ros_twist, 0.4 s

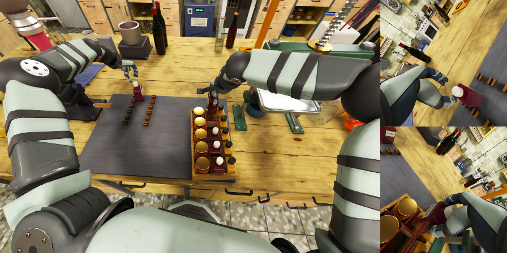R 568 16 198, 0 0 -100, 97 24 0, 50, tips 13 7 105, 20 70 105, 5 70 105, -9 37 47. L 654 436 170, 0 0 -100, -99 11 0, 36, tips 13 -15 105, 20 -63 106, 6 -63 105, -8 -34 55. Base. Head 13 56. Camera 126 18 620, 55 12 -83, 22 -98 0

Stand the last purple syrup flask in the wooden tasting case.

right_twist: {linear: {x: 0.002, y: 0.000, z: -0.020}, angular: {x: 0.00, y: 0.00, z: 0.00}}
right_gripper: {position: 0.035}
right_thumb: {thumb_x: 0.000, thumb_y: 0.000, thumb_z: 0.000}
right_index: {index_x: 0.000, index_y: 0.000, index_z: 0.000}
right_middle: {middle_x: 0.000, middle_y: 0.000, middle_z: 0.000}
right_ring: {ring_x: 0.000, ring_y: 0.000, ring_z: 0.000}
left_twist: {linear: {x: -0.002, y: -0.002, z: -0.035}, angular: {x: 0.00, y: 0.00, z: 0.00}}
left_gripper: {position: 0.036}
left_thumb: {thumb_x: 0.000, thumb_y: 0.000, thumb_z: 0.000}
left_index: {index_x: 0.000, index_y: 0.000, index_z: 0.000}
left_middle: {middle_x: 0.000, middle_y: 0.000, middle_z: 0.000}
left_ring: {ring_x: 0.000, ring_y: 0.000, ring_z: 0.000}
cmd_vel: {linear: {x: 0.000, y: 0.000}, angular: {z: 0.000}}
head: {pan: 0.00, tilt: 0.00}
